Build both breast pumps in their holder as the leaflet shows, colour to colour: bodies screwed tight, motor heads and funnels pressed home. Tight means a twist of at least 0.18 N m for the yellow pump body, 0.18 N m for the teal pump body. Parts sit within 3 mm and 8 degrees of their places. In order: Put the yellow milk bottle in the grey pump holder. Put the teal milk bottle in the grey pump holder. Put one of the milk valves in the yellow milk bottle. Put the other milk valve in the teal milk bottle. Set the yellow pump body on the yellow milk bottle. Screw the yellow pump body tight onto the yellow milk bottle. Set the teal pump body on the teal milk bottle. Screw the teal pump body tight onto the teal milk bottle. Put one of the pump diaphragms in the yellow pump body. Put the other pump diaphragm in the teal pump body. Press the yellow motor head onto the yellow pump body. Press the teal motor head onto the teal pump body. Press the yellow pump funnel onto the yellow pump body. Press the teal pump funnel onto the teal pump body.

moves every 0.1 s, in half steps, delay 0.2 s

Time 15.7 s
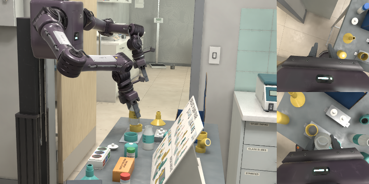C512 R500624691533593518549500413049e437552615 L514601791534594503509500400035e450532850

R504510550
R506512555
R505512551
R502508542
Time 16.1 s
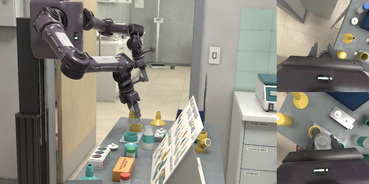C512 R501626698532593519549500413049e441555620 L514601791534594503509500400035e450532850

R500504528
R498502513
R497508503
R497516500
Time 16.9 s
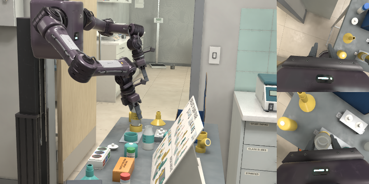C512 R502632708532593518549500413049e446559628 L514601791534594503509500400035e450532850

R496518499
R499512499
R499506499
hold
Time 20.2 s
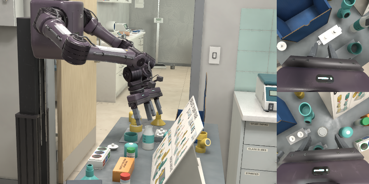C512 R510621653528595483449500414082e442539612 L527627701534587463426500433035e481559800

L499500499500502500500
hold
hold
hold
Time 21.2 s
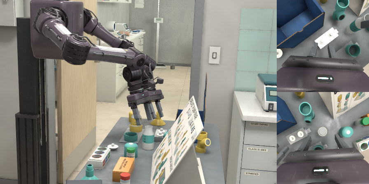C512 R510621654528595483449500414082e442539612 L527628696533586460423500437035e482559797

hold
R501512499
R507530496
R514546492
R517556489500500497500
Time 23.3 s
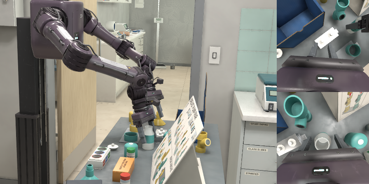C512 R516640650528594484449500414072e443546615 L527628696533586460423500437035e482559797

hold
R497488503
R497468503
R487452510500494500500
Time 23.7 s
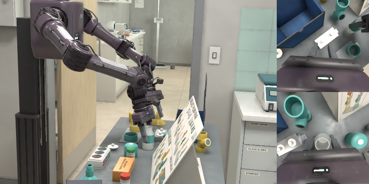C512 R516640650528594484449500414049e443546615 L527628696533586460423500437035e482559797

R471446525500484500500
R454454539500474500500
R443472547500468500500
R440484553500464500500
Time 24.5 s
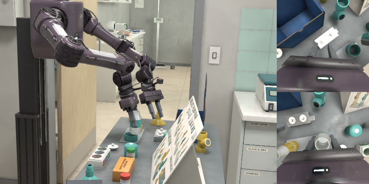C512 R501626664533594494479501402049e436541609 L527628697533586460423500437035e482559797

R473492524500484500500
R484496515500492500500
R493498507
hold
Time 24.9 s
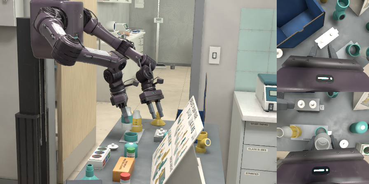C512 R492624671533594499498500400049e434540607 L527628697533586460423500437035e482559797

hold
hold
hold
R507504504
R517512506
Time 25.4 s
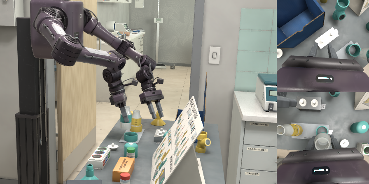C512 R491624672533594499499500400049e434540608 L527628697533586460423500437035e482559797

R523516506
R523516506501500499500
R516510504
R506506503
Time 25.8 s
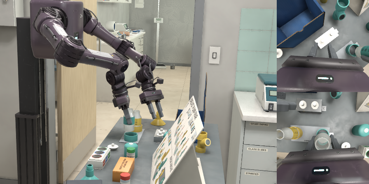C512 R495627673533594499499500400049e436541609 L527628697533586460423500437035e482559797

R500510503500500500500
R499516501
R499520501
R499524501
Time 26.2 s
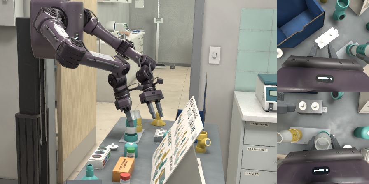C512 R497630673533594500499500400049e437542610 L527628697533586460423500437035e482559797

R499524501
R497522503
R499518501
R499512501
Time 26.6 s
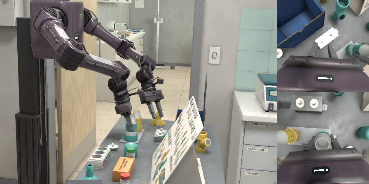C512 R497635673533594500499500400049e437544611 L527628697533586460423500437035e482559797

R497506503
hold
hold
hold
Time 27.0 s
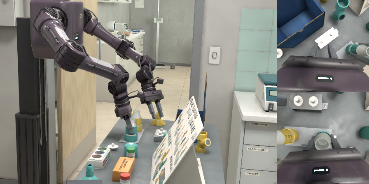C512 R497638673533594500499500400049e437546611 L527628697533586460423500437035e482559797

R499498501500500500533
hold
hold
hold
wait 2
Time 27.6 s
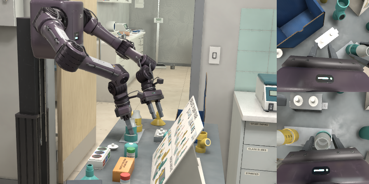C512 R497638673533594500499501400070e437546611 L527628697533586460423500437035e482559797

R494488500 L501506499
R489470500 L509522492
R482448501 L513536485
R475428500 L516544479
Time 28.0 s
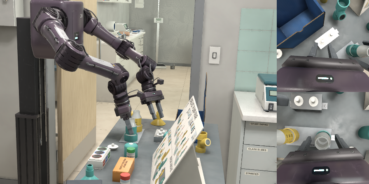C512 R496636673533594500499500400082e437545611 L528629696532586460423500437035e482559797

R475414494500504500460 L516542482
R480408483500508500460 L511532486
R488418462500514500460 L506518492
R492444432499518501500
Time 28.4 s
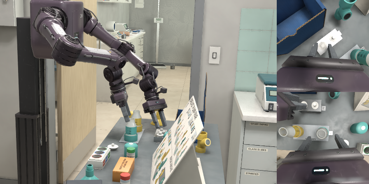C512 R492620672534594500497501400082e434540608 L532639692532586460423500437035e481561790

R494478419499520501463
R494514428500518500500
R496530448499514499500
R497530469499510499500
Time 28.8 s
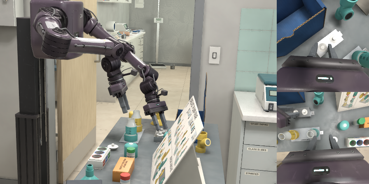C512 R490611657533594495483501401042e426533602 L532640691532586460423500437035e481561787

R499520487
hold
hold
hold
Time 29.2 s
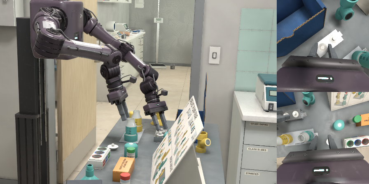C512 R490617650533594493478500403033e420533600 L533640691532586460423500437035e481561787

hold
hold
L499498501499500499475
hold
hold
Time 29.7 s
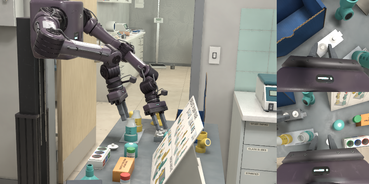C512 R490617650533594493478500403033e420533600 L532640691533586460423500437035e481561787

hold
hold
hold
hold
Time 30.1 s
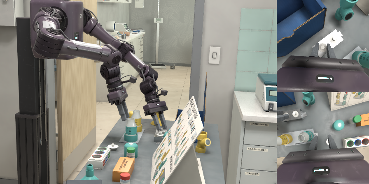C512 R490617650533594493478500403033e420533600 L533640691533585460423500437019e481561788

hold
R504496507500498500500 L499488504
R518490516500490497500 L499468504
R535484527500482494500e525498506 L494446508
R549480539501474493500 L484430521
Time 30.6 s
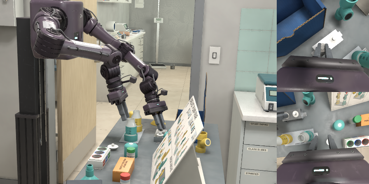C512 R491616651533594493478501402033e420533600 L532640691533585460423500437013e481561788

R556484546502466490500 L471426542
R556492546502466490500 L458436563
R555504544502466490500 L448446576
R555516544502464490500 L444448580
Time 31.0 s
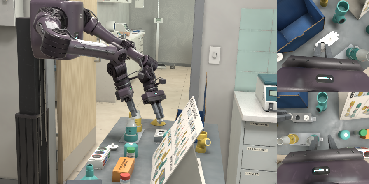C512 R501613658539592501498502400033e426533602 L529626695533585460423500437013e482558796

R550528543500466489500 L448452576501500501500
R548538540502466490500 L454460567
R545544534502468490500 L461468552
R538542530502472490500 L473478535
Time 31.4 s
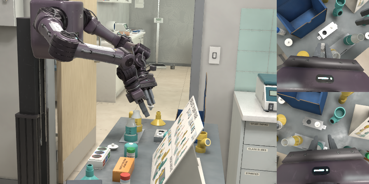C512 R514617668544589513524502403033e433537606 L518614712534585460423500436013e478554814

R527536524501476493500 L484488521
R518522516501484496500
R508512509500492497500
L497498500
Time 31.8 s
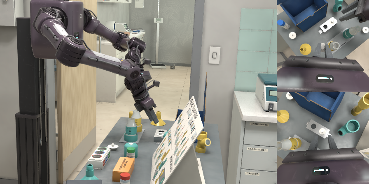C512 R523626674545586523545501411033e438541610 L512609720533586460423500436013e475551822

hold
hold
R499498501
hold
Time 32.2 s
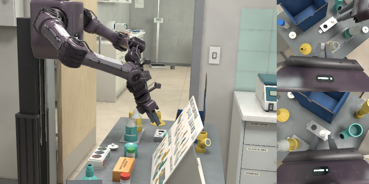C512 R524628675545586525549500413033e439542611 L512608720533586460423500437013e475551822

hold
hold
L487502487
L476508473
L469512460
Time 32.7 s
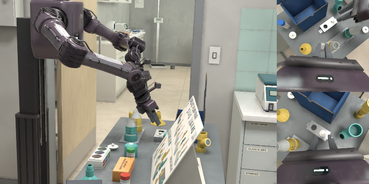C512 R524628675545586525548500413033e439542611 L512608720533586460423500436013e475551822

L465512456
L468512459
L472510466
L479506479
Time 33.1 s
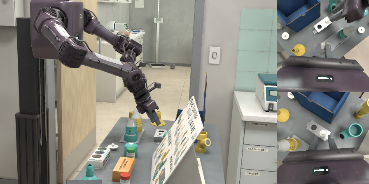C512 R524628675545586525548500413033e439542611 L506611711533586460423500437013e477555816

L489502491
L494508497
L497516500
L499518501
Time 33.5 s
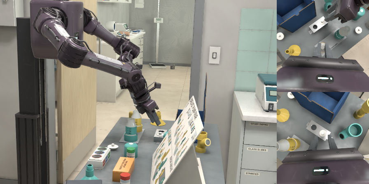C512 R524628675545586525548500413033e439542611 L502613707533586460423500436013e478557811

L500518503
L499516501
L497516503
L497514503
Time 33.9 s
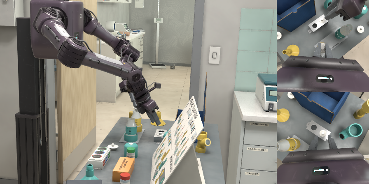C512 R524628675545586525548500413033e439542611 L503617707533586460423500436013e477558811

L499508501
L499504501
hold
hold
